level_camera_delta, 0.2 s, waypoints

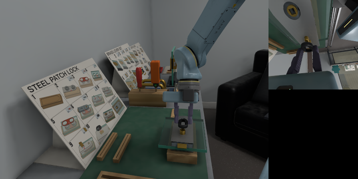R 142 297 512, -11 93 -36, 96 0 -28, 28. Base. Camera 403, -3 34 94, 100 8 0

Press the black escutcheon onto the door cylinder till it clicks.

R499501499500500500472
